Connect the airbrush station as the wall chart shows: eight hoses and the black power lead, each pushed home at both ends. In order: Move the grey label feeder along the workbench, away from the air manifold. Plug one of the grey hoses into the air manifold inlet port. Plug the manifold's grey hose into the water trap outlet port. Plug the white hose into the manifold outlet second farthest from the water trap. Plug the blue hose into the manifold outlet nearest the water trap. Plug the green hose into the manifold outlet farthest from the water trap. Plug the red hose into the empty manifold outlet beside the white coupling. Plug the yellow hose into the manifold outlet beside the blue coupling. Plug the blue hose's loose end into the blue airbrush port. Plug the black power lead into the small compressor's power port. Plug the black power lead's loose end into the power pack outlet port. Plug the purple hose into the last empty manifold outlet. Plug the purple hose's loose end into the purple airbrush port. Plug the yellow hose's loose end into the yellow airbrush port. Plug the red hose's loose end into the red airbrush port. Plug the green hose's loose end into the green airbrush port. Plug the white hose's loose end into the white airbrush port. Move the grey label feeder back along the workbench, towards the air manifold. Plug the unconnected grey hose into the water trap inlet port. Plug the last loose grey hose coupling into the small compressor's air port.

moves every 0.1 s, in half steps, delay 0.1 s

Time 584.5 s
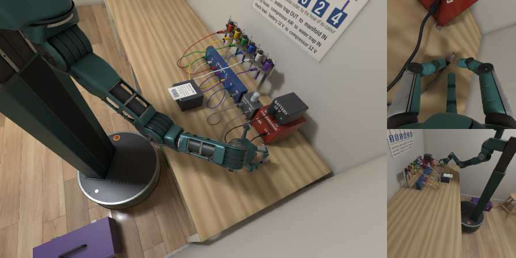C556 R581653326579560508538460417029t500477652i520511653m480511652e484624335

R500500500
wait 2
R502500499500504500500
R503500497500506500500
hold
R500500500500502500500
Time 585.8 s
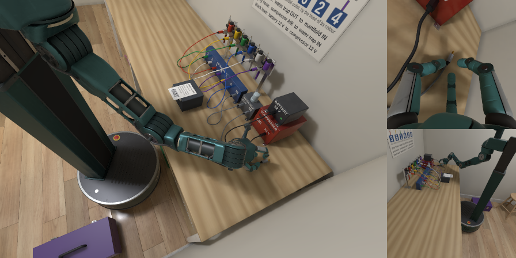C556 R582653326580560505536460415029t500477652i520511653m480511652e484625335

R540518498499502508500t500509497i487493494m512493495
R544522500499502508500t500502499i496498498m503498499
R537522501499500506500t500509496i488493494m511494494
R524516501t500497502i506503503m495503503
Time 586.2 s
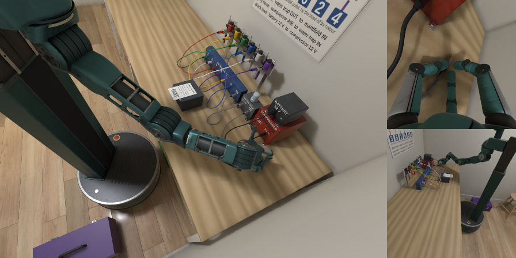C556 R589657325577564504537462415015t500482650i512507649m487508650e490616335

R513510500t500497502i505503503m496502503
R506510501t500497502i503502503m497502503
R503508500t500506497i492495496m508495496
Rt500501500i499499499m502499499
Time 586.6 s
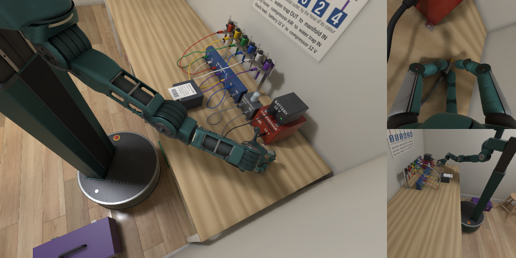C556 R592659326577564505537462416018t500482651i514508652m485509652e494606334

Rt500498502i504502502m497502502
Rt500496503m495503503
Rt500495502i501501502
Ri497498501m498501501
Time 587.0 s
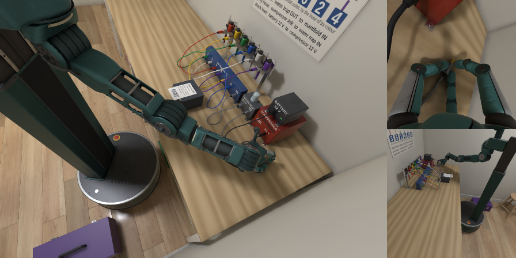C556 R592659325577564504537461416017t500484651i515509652m485509652e494606334

Rt500496501i496497500
Ri495497499
Rt500505498i490494494m509495495
Rt500520490i474485480m527485482
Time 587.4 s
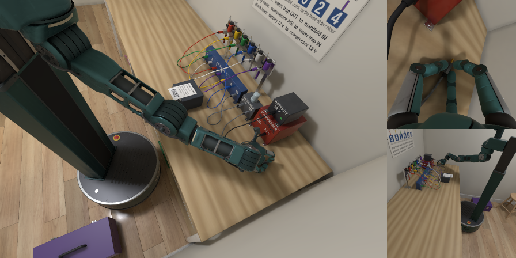C556 R592659325577564504537461416014t500483651i511506652m485509652e494606334

R498504501t500531479i464479463m539478464
Rt500524484i475485476m530483474
Rm531482472
Rt500525482i474485473m534480467
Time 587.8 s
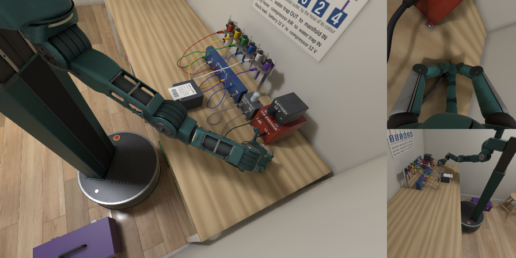C556 R592659326577564504537461416000t500489648i501500645m491505650e494606334

Rt500528479i471483468m537479461
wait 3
R497484500
R493466501
R480450498499500496500t500526481i473484472m535480465
R465448498501498492500t500522486i478487479m530482473
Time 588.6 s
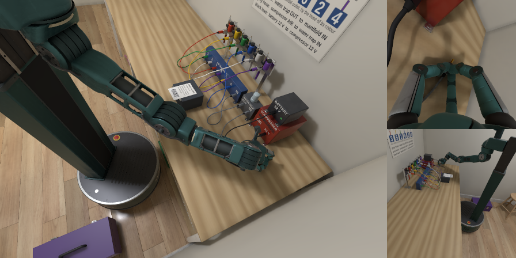C556 R591656326576564504537462416000t500489648i501500645m491505650e493609334

R446454500503498487500t500524484i476486476m533481470
R427468503502496483500t500527480i473484471m536479464
R411482508502496480500t500528479i471483468m537479461
R401486518502496477500
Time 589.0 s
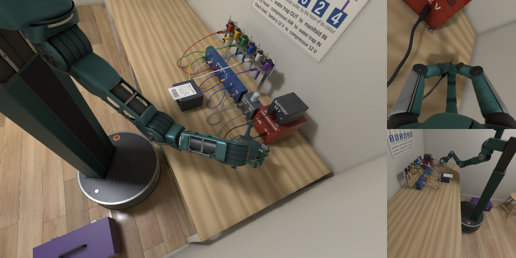C556 R581647325581558506535459416000t500489648i500500645m491505650e483625335

R397486529501494476500
R398486542499494477500
R404488553499494480500
R416494568499494486500
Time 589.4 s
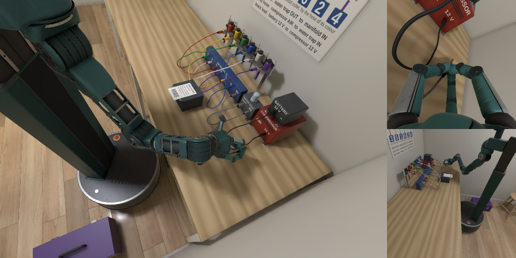C556 R560643331589544508531454417000t500489648i500500645m491505650e465643340

R430498582497494490500
R452502596495494497500
R478504603493494504500
R520508597490494510500t500526481i474485472m535480465
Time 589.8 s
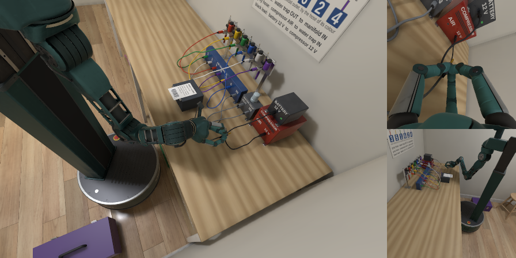C556 R545642347592538511530450419000t500489648i500500645m491505650e451653350

R555510584489496514500t500521486i479488480m530483473
R583512567487496519500t500519488i481489483m527484477
R593514545486496521500t500522485i477487478m531482471
R593518507486496521500t500525482i474485473m534480466
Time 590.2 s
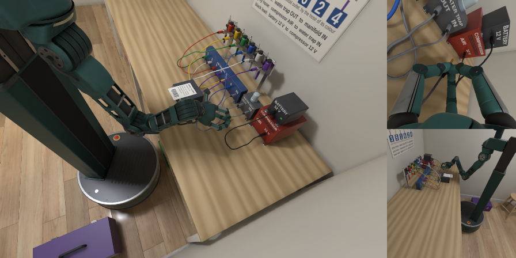C556 R554645365587548510538446424000t500489649i500500645m491505650e460650357

R585520477490496519500t500528479i472484468m537479461
R567518471491498515500t500529478i471483468m538478460
R552514481495500509500
R543510499497500505500
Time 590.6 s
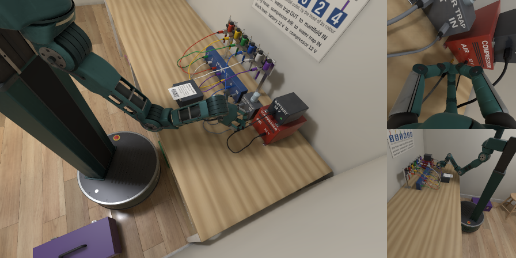C556 R571649364580560507547446430000t500489648i500500645m491505650e477638356

R535506508
R521502506
Rt500525483i475486475m533481468
Rt500520488i480488483m528484476
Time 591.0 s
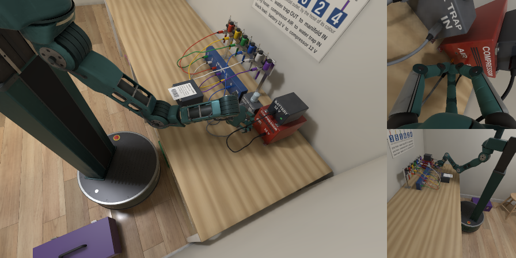C556 R579651365578562506548446431000t500489649i500500645m491505650e482633357

hold
Ri480488482
Rt500521487m529483475
hold
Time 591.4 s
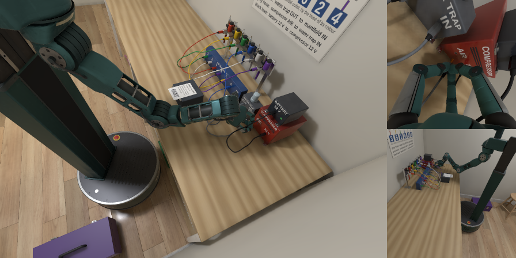C556 R579651365578562506548446431000t500489649i500500646m491505650e482633357

hold
hold
R508500504500498503500
R513500507498496504500
R516498507
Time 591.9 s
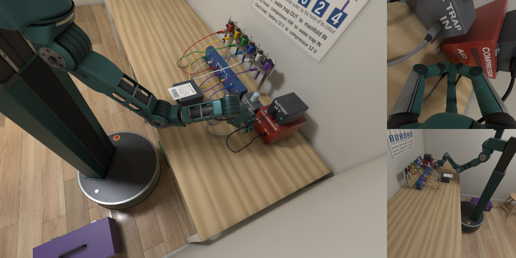C556 R580651365578563507549447431000t500489649i500500646m491505650e483633357

R512500506
R512498506
R509500505
R509500505
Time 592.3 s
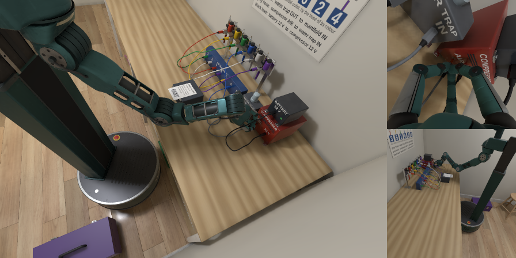C556 R582651366577563507550446432000t500489649i500500646m491505650e486630357

R509500505
R508498504
R508498504t500524484i476486477m532481470
Rt500527481i473484472m536479465
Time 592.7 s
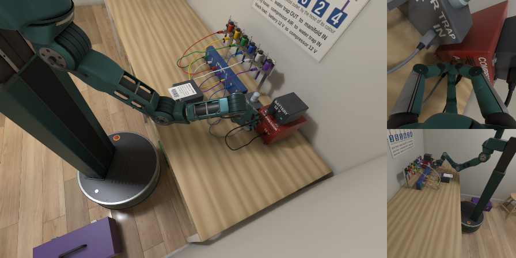C556 R583651367577563507550447432000t500489649i500500646m491505650e487629358

R505500503500500500500t500530477i470483466m538478459
hold
R505500503
hold
R509498505i471483467
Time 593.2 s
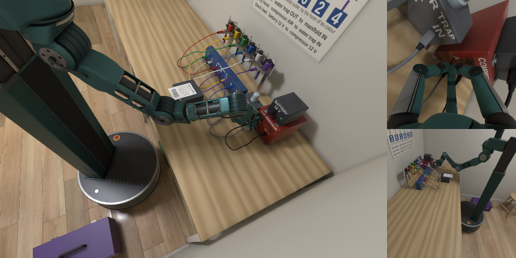C556 R584651367577564507550447432000t500489649i500500646m491505650e487628358

R516498507
R519498510
R519496510
R522496511
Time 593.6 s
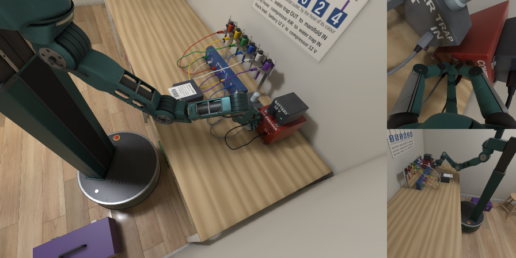C556 R585651367576564507550447432000t500489649i499500645m491505650e488627358

R524496511
R524498511
R522498511
R522498511
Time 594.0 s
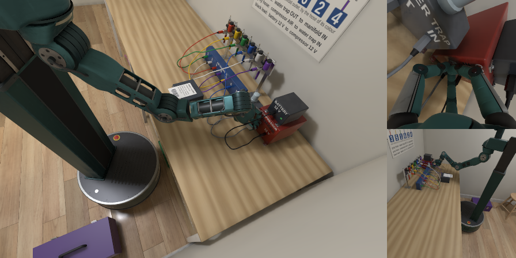C556 R586650368576565507551447432000t500489649i498499645m490506650e490625359

R523498509
R523498509
R523498509500500497500
hold
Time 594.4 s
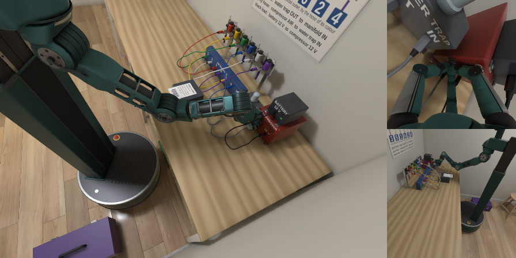C556 R586650368576564507551447432000t500489649i498499645m490506650e490625359

Ri473485469m538478460
R519500508i474485470m538478461
R509500505t500522485i483490482m529483474
R500500500t500504497i504502500m509495493
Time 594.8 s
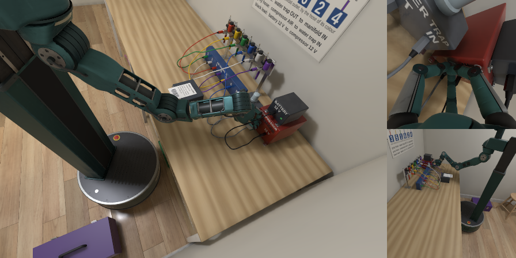C556 R587650368577564507550448431001t500489649i497498644m491505650e490625358

R496500498t500490503i521512508m492505502
R493500498t500488503i524514508m490506502
R492498496t500490503i527516509
R492492499i526515507
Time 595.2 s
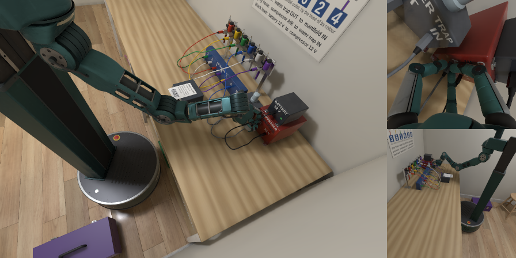C556 R585651368577564507550447431015t500479652i507504647m483510651e488627358

R487484506i524514506
R477476516i521512505
R462470533
R449464544502500496500t500496500i515509502m496502500
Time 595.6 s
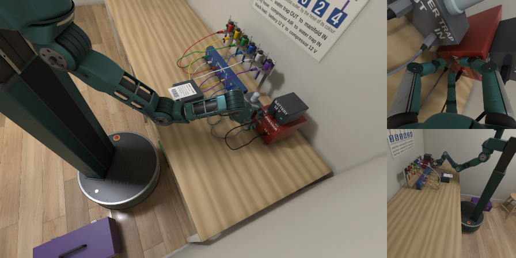C556 R580647369577563507550447431034t500477652i526515653m480511652e486630358

R443442534508502488500t500491500i515508500m491505500
R440416512515502480500t500486500i505503498m487507500
R441402488523498474500t500484500m486508500
R440402474527492470500i498499499
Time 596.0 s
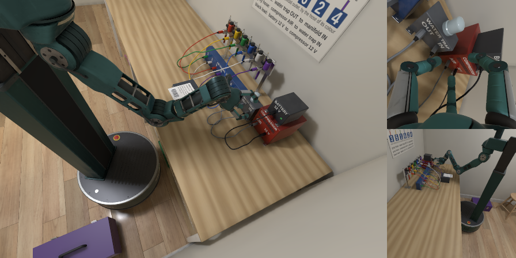C556 R569633374583554511543447427060t500465652i540523653m471517652e480636360

R431412466528486467500
R418426463523482465500i499499500
R409446461519480464500m499501500
R407466462518478465500
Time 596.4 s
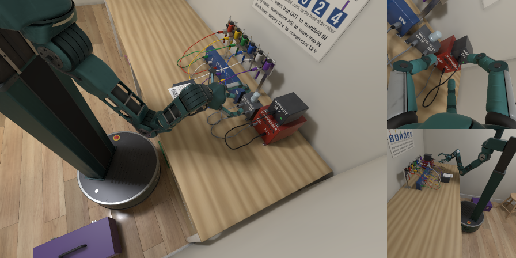C556 R554615368591530527539451422070t500457652i538522653m463521652e472641351

R415480466516480466500
R430486472515486467500
R445488477511490473500
R459492484508494478500
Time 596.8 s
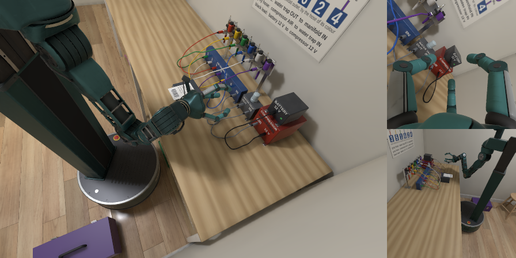C556 R537610361592505540537451421070t500457652i538522653m463521652e457649345

R478496492
R492498496502500496500
hold
hold
